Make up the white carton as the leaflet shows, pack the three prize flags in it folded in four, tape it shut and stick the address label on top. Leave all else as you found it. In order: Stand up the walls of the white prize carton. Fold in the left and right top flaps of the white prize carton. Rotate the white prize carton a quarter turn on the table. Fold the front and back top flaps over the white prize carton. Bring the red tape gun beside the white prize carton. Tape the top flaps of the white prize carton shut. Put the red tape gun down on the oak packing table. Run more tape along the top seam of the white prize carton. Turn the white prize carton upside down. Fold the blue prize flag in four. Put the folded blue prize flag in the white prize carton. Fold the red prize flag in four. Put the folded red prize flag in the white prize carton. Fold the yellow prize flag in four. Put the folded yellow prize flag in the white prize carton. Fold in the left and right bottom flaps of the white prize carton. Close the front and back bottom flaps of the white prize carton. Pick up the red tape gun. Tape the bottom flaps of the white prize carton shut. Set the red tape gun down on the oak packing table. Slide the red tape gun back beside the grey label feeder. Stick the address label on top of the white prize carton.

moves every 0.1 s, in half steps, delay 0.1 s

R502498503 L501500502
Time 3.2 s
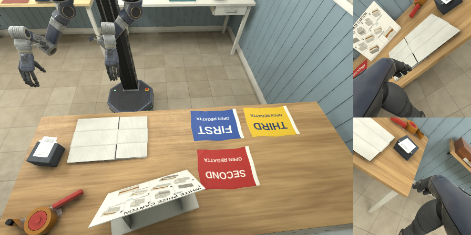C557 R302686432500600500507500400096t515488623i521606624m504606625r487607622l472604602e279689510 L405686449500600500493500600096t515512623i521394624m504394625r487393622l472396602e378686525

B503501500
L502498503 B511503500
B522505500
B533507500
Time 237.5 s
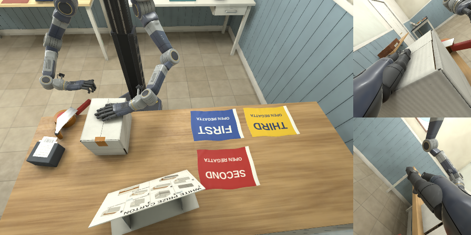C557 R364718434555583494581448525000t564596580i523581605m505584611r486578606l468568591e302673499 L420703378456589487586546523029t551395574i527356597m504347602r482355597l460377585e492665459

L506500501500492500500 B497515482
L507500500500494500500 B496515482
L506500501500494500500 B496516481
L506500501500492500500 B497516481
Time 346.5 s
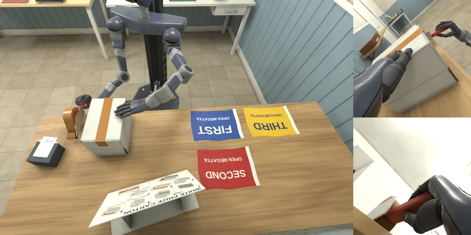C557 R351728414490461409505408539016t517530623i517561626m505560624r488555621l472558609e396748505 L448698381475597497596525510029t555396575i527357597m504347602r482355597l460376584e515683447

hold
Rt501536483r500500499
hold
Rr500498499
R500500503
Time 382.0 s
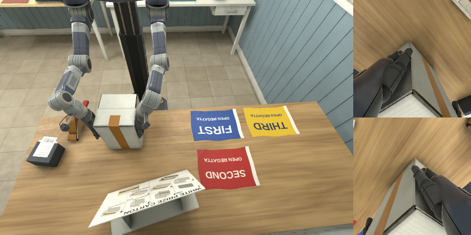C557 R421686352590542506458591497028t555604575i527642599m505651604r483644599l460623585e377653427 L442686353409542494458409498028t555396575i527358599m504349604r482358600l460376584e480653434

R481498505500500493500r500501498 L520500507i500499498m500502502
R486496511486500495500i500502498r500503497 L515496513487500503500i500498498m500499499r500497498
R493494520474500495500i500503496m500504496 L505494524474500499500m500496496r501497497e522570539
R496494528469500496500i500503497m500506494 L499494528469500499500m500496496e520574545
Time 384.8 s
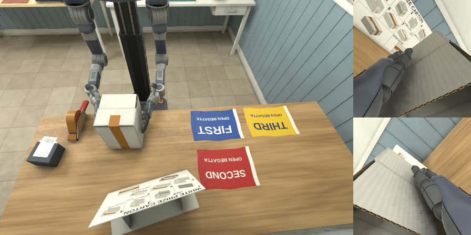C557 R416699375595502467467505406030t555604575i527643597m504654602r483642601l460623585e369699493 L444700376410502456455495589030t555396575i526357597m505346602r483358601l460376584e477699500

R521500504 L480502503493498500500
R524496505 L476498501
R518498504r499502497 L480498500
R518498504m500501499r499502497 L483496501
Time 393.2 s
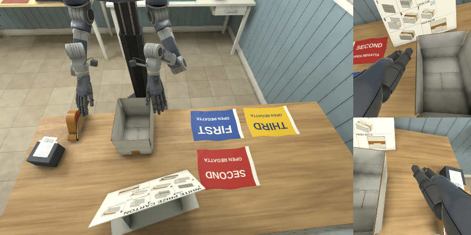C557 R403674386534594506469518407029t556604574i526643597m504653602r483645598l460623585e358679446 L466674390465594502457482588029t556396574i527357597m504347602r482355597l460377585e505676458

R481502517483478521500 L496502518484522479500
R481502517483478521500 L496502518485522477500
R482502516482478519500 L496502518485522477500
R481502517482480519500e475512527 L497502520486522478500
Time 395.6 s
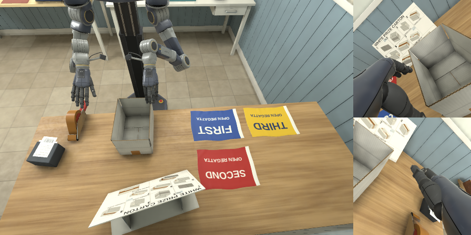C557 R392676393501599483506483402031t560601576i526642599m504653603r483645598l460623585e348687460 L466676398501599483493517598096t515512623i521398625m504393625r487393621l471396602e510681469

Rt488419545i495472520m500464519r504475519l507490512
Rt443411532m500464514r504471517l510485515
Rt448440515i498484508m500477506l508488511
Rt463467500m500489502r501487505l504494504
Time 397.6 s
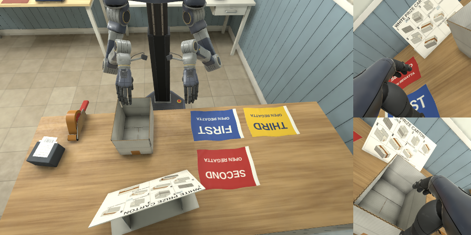C557 R446676395501599483506483402096t515488623i521606624m504606625r487607622l472604602e398687463 L520676400501599483493517598096t515512623i521394624m504393625r487393621l472396602e561681472

B502568500
B501568500
B501566500
B502564500
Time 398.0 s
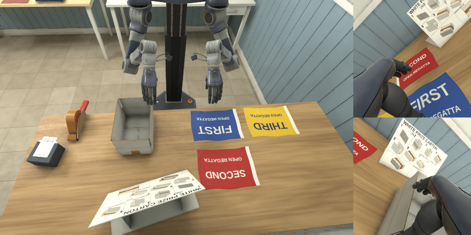C557 R477676397501599483506483402096t515488623i521606624m504606625r487607622l472604602e429687464 L551676401501599483493517598096t515512623i521394624m504393625r487393621l472396602e591681473

B502562500
B501559500
B501555500
B501550500
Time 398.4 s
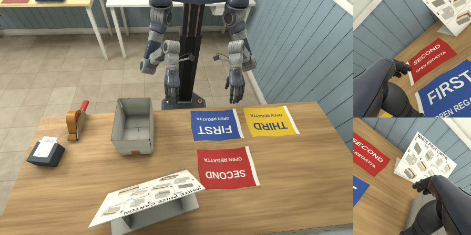C557 R504676398501599483506483402096t515488623i521606624m504606625r487607622l472604602e457687465 L578676402501599483493517598096t515512623i521394624m504393625r487393621l472396602e619681474

B501544500
B501538500
B501532500
B500525500
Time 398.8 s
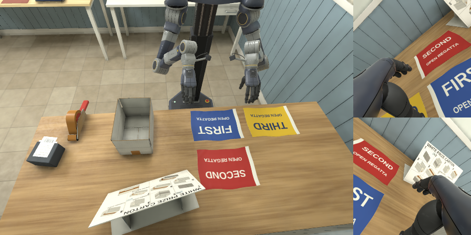C557 R523676399501599483506483402096t515488623i521606624m504606625r487607622l472604602e477687466 L597676403501599483493517598096t515512623i521394624m504393625r487393621l472396602e639681475

B500518500
B500511500
hold
hold
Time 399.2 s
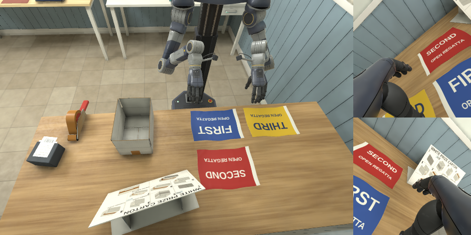C557 R530676399501599483506483402096t515488623i521606624m504606625r487607622l472604602e485687466 L604676404501599483493517598096t515512623i521394624m504393625r487393621l472395602e648681475

hold
hold
hold
hold
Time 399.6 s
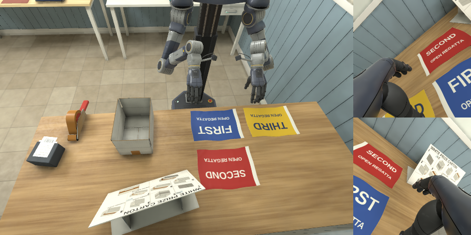C557 R529676399501599483506483402096t515488623i521606624m504606625r487607622l472604602e485687466 L603676403501599483494517598096t515512623i521394624m504393625r487393621l472395602e648681475

hold
hold
hold
hold
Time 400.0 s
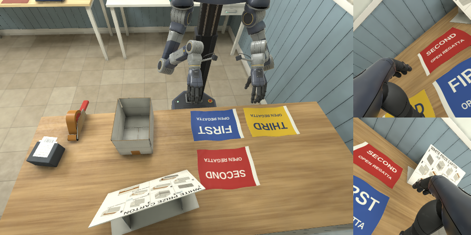C557 R530676399501599483506483402096t515488623i521606624m504606625r487607622l472604602e485687466 L604676403501599483493517598096t515512623i521394624m504393625r487393621l472396602e648681475

hold
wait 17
R500502503t500502501i500499500m500499500r500499500 L500502503t500498501i500503501m500502500r500502500
R502524506503500500500t500515502i500491501m500491500r500491500l500494504 L498524507503500500500t500485501i500512501m500510500r500510500l501507504
R504548509t500517502i500486501m500488500r500488500l500491505 L497546510t500483501i500515501m500513500r500513500l501509505
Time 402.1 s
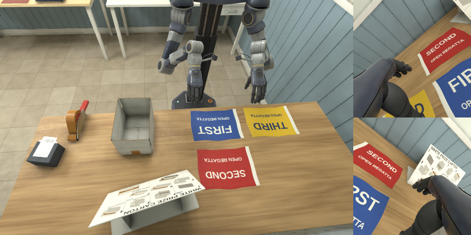C557 R530676399501599483506483402096t515488623i521605624m504606625r487607622l472604602e485687467 L604676404501599483493517598096t515512623i521395624m504394625r487394621l472395602e648681476

R504556509506498501500t500514500i500486500m500488500r500489500 L496556511506498501500i500512500m500513500r500513500
R504556509506498501500t500510499i500488500m500488500r500489500l500493503 L497556512506498501500t500489500i500511500m500513501r500513500l500509504
R506558508504500499500t500511500i500487500m500488500r500488500l501491503 L496558511506500501500t500486500i500512500m500513500r500513500l500509503
R506558508504500499500t500514500i500487500m500488500r500488500l500491502 L496558511506500501500t500486500i500511500m500512500r500512500l500510502e485520539
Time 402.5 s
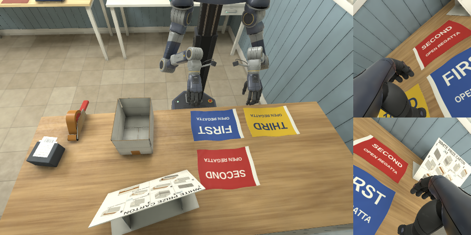C557 R531688401501599487507487401068t515507624i521588625m504591625r488592622l472595607e488692476 L603688406501599487493513599068t515494624i521412626m504410625r487411621l472406607e644688484

R506558508506498501500t500506500i500489500m500488500r500488500l500486501 L496556511504498499500t500490500i500510500m500512500r500511500l500512500e486518538
R504558509506500501500t500503500i500495500m500493500r500490500l500488500 L498556511504498499500t501493500i500504500m500502500r500505500l500509500
R506556511506500501500t500502500i500497500m500495500r500495500l500496500 L498556511506500501500t500501500i500503500m500502500r500502500l500501500
R504556509506498501500m500497500r500497500l500497500 L496556511506500501500t500496499i500505499m500503499r500502500l500504500
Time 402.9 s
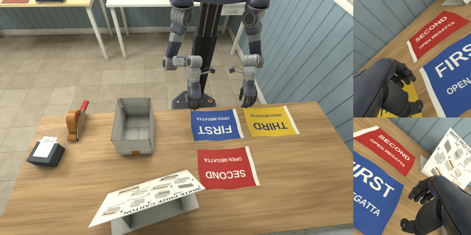C557 R532703402501600492508492401043t515517624i521574625m504576625r488575622l472577609e493697488 L602703408501600492492508599040t515479624i521425626m504423625r487424621l472421609e639693495

R504558509504498499500t500499500i500501500m499500500 L496556511506498501500t501483496i500511498m500508499
R504558509504500499500t500506499i500496500m500498500 L496556511t500498500i500502500m499500500e475514534
R506556508506500501500t500502500i500499500m500499500 L496556511503500500500t500505501i500496501m499500501l500501500e475512534
R506556508506498501500t500507499i500497500m500497500 L496556511506500501500m500499501e470510530
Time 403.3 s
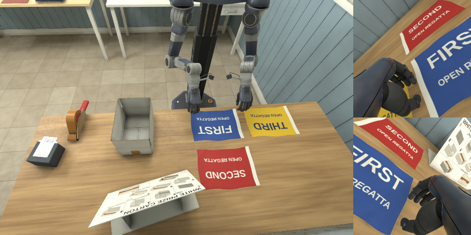C557 R533714404501600496508496400040t515519624i521573625m504574625r488574622l472576609e496699494 L601714410501600495491505599024t516469622i521433624m504428625r487426621l472425609e634696502

R504558509t500499500i500501500m500499500 L496556511506500501500t500505501e466508528
R504554509503500500500 L497554510504498499500
R502530506503500500500i500502500m500501500 L498532507503498500500
hold
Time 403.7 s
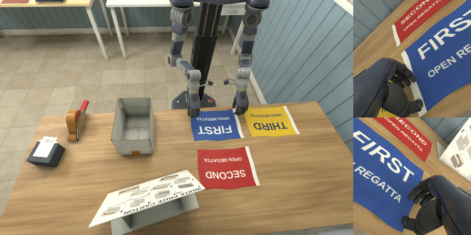C557 R534727406500600499509499400035t515522624i521572625m504572625r488574622l472576609e500699500 L601727412500600499491501600037t515479624i521427626m504427626r487426621l472425609e627698508

R498500501
hold
hold
R501498502
hold
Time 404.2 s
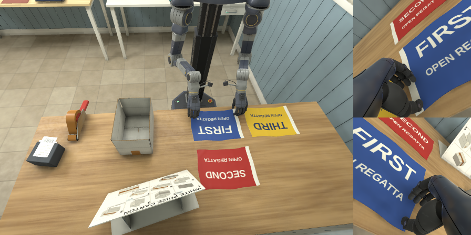C557 R534728406500600500509500400038t515521624i521573625m504573625r488574622l472576609e500699500 L601728412500600500490500600038t515480625i521427626m504427626r487426621l472425609e626698509

hold
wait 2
L502500503
hold
hold
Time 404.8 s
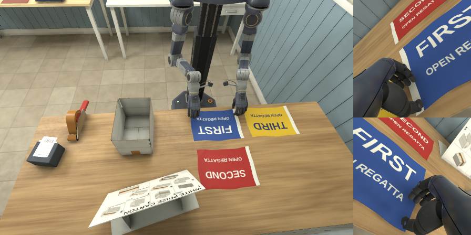C557 R535728406500600500509500400038t515521624i521573625m504573625r488574622l472576609e500699500 L601728412500600500490500600038t515480625i521427626m504427626r487426621l472425609e626698509

hold
R500508503 L502508503
R500518503 L502518503
R501520502 L502520503
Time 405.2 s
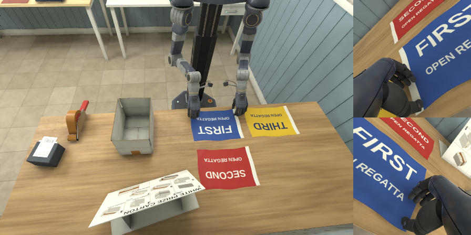C557 R535730406500600500509500400038t515521624i521573625m504573625r488574622l472576609e501699501 L601730412500600500490500600038t515480625i521427626m504427626r487426621l472425609e625698510

R501518502 L500518503
R502510503 L501510502
R501502502
hold
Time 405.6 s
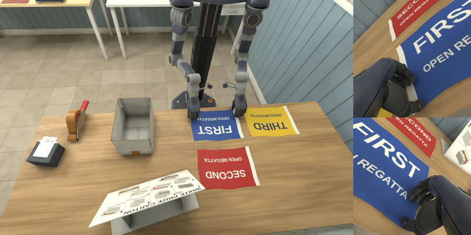C557 R535733406501600500509500400038t515521624i521573625m504573625r488574622l472576609e502699502 L601733412500600500490500600038t515480625i521427626m504427626r487426621l472425609e622699512

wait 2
R500500503 L500500503
R500502503 L500502503
hold
L500502503
hold
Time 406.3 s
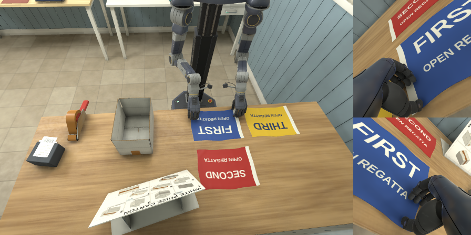C557 R535733406500600500509500400038t515521624i521573625m504573625r488574622l472576609e502699502 L601733412500600500490500600037t515479625i521427626m504427625r487426621l472425609e621699512

Rt500503500i500496500m500496500r500495500l500496500 Lt500495500i500505500m500504500r500504500l500504500
R498502501t500504500m500495500 Lt500494500i500506500m500505500r500505500l500505500
Ri500495500m500495500r500494500l500495500 Li500506500m500505500r500505500l500505500
Rt500503500i500495500m500495500r500494500l500495500 Lt500495500i500506500m500505500r500505500l500505500
R501502502t500503500m500495500r500494500l500495500 Lt500495500i500506500m500505500r500505500l500505500
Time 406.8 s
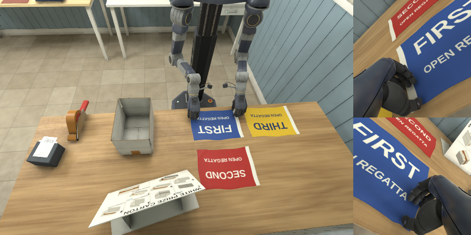C557 R535733406501600500509500400031t515524624i521569625m504569625r488569622l472571609e502699502 L601733413500600500490500600028t515475625i521432626m504432625r487431621l472429609e621699512

Rt500503500i500495500m500495500r500494500l500495500 L500504500t500495500i500506500m500505500r500505500l500505500
Rt500504500i500495500m500495500r500494500l500494500 Lt500495500i500507500m500505500r500505500l500505500
Ri500495500m500495500r500494500l501494500 L501502502t500495500i500507500m500505500r500505500l500506500
Rt500504500i500495500m500495500r500494500l501494500 Lt500494500i500507500m500505500r500505500l500506500
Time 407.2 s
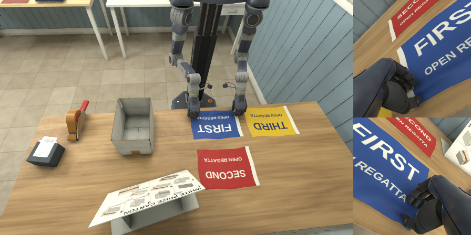C557 R535733406500600500509500400023t515526624i521563625m504563625r488561622l472565609e502699502 L601733412500600500490500600017t515470625i521439626m504438625r487437621l472436609e622699512

Rt500504500i500495500m500495500r500494500l500494500 Lt500494499i500508499m500505500r500505500l501506500
Rt500505500i500494500m500495500r500494500l500494500 Lt500492499i500509499m500505500r500505500l501506500
R498502501t500505500i500494500m500495500r500494500l500494500 Lt500497499i500505499m500506500r500505500l500506500
Rt500505500i500494500m500494500r500494499l500494500 Lm500506500r500505500l500506500
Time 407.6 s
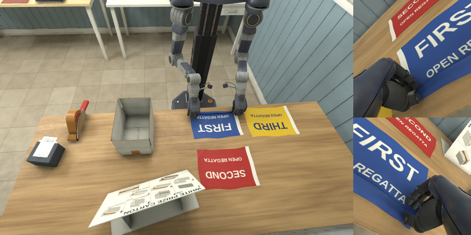C557 R535733406501600500509500400014t515529624i521558626m504558626r488553622l472557610e502699502 L601733412500600500490500600005t515465625i521446626m504444626r487444622l473443609e621699512

R498500501t499505500i500493499m500494499l500494500 Li500500499m500506500r500505500l500506500
Rt499505500i500493499m500494500 Li500498500m500506500r500505500
R500502503t499506500i500494499m500495500r500499500 L500502503t501491498i500505499m500502499r500505500
Rt499507500m500495500 Lt503476492i499513495m500504497
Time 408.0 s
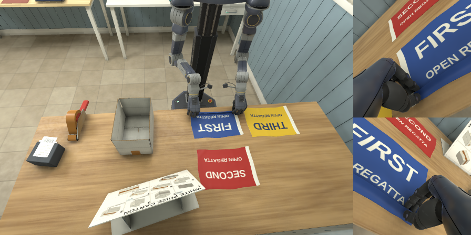C557 R535733406501600500509500400003t516534625i521551626m504551626r487548621l472550610e502699502 L601733412500600500490500600001t515467625i521451625m504451626r487450622l472451610e621699512

Rt500510497i499494498m500497498 Lt505463482i498520490m500508494
R498502501t502526490i498486494m501492496 Lt505461480i497522489m501510494
Rt504539480i497479489m501488493 Li496523488m502511494
Rt505542477i498477488m501488493
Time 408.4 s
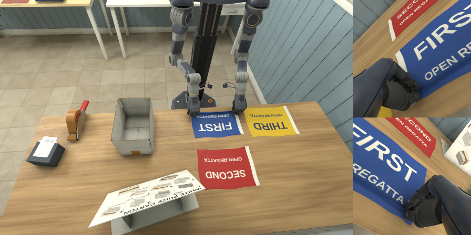C557 R535733406501600500509500400000t515535625i520550625m504549626r487547621l472549610e502699502 L601733413500600500490500600000t515463624i521451625m504451625r487453622l472451609e621699512

Rt506542478 L501502502t505463480
Rt505541478
hold
hold
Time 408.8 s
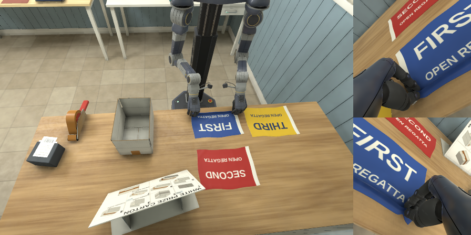C557 R535733406501600500509500400000t515538625i522551626m504548625r487547621l472549610e501699502 L601733413500600500490500600000t515462624i522451625m508450625r487453622l472451609e621699512

hold
R499486496 L502488496
R499470488 L503472490
R501464482 L502462483
R501464479 L504464479
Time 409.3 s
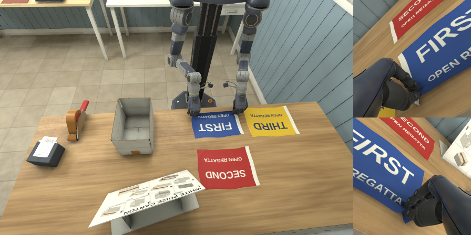C557 R535729404501600500509500400000t515539624i522551626m504548625r487547621l472549610e500699499 L601729411500600500491500600000t515462624i522451625m508450625r487453622l472451609e625699509

R500466477 L502466476
R501468474 L503468475
R499470473 L502470473
R501470472 L502472473
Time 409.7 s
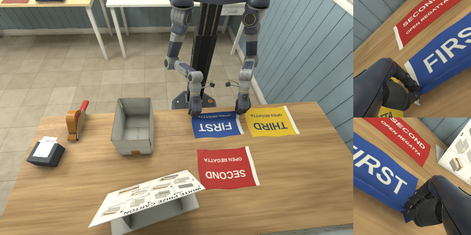C557 R536722398500600500509500400000t515539624i522551626m504548625r487547621l472549610e494697489 L602722405500600500490500600000t515462624i522451625m508450625r487453622l472451609e635695498

R501472472 L504472472
R502474476 L503472475
R500482487 L502482486
hold
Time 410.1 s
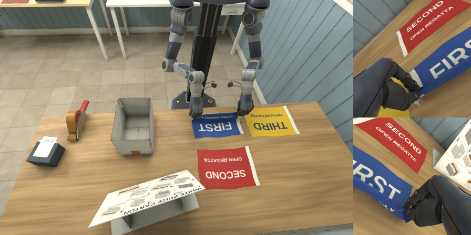C557 R536716392500600500509500400000t515539624i522551626m504548625r487547621l472549610e491694479 L602716399500600500490500600000t515462624i522451625m508450625r487453622l472451609e640691489

hold
hold
R498500501
hold
R499500498 L500500500
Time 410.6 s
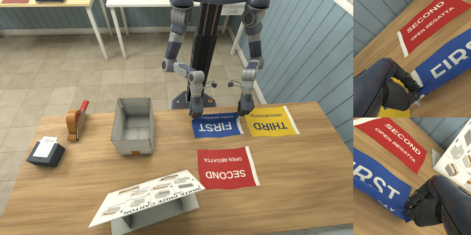C557 R536716392501600500509500400000t515539624i522551626m504548625r487547621l472549610e491694478 L602716399500600500490500600000t515462624i522451625m508450625r487453622l472451609e640691488

R501506484 L502506486
R503512468 L505512471
R504516462 L505514464
R505518461 L505516464
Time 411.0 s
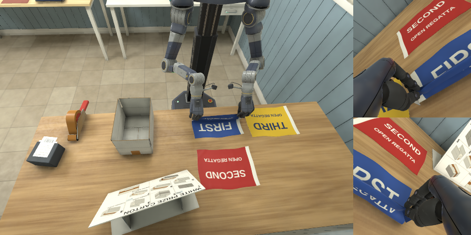C557 R536717388500600500509500400000t515539624i522551626m504548625r487547621l472549610e491692475 L603718395500600500490500600000t515462624i522451625m508450625r487453622l472451609e640690485

R502520463 L506520468
R503524468 L505524474e505488481
R503530475 L504528479
R503534478 L504532482
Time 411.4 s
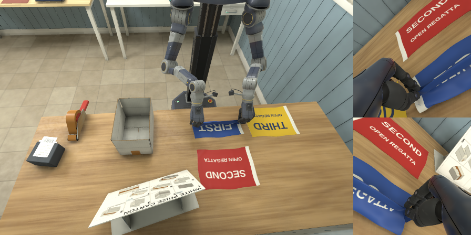C557 R537722380500600500509500400000t515539624i522551626m504548625r487547621l472549610e491690469 L603722388500600500491500600000t515462624i522451625m508450625r487453622l472451609e641687480

R501536479e499492483 L505536484
R503534480t505537479m501489494 L505534486i496522488m497511494
R502520489t504528487i498484493m500496497r500504501l499504500 L504520492t503473487i498514493m497506496r500495500l499496500
R500506500t502507496i499501498m500508499r500511501l499510500 Lt501492497i499498499m497496499r499487501l499489500
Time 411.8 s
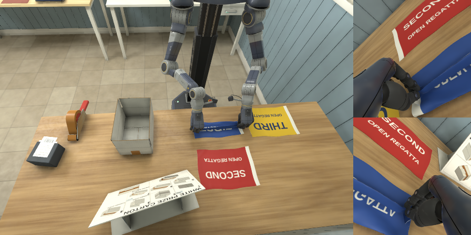C557 R538730375500600500509500400000t515539624i522551626m504547625r487547621l472549610e491688466 L604730384500600500490500600000t515462624i522451625m508450625r487453622l472451609e640687479

Rt501492500i501512501m500515501r500515501l499516501 Lt500507500i500487500m498488500r500485500l499481501
R497500502t502489501i503513500m501513500r500510500l500512500 Lt501510501i502485501m498486501r501491500l500486500
Rt500487501i502512499m500511500r500508499 Lt500513501i501487499m498488500r501493500l501494499
Rt500494501i501505499m500504500l501504499 Lt500506501i500495500m499495501l501498499
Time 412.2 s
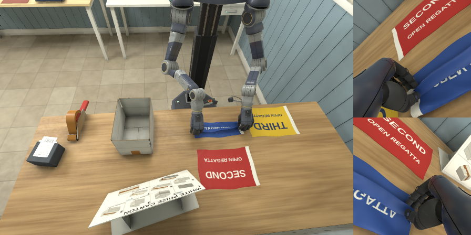C557 R538731374500600500509500400012t515534624i521561626m504561625r487561622l471563610e492688466 L605731383500600500490500600012t515466624i521439626m505439625r487439622l471435610e640687479

Rt500499500i500501500 Lt500501500i500501499m500499500
R500498500t500498500i499502500m500502500r500504500l501504500 L498498501t500501500i500499500m500499500r500496500l501496500
R501494492 L500494490i500499500m500499500
R501490479i500501500m500502500 L501490479t500502500l500498500
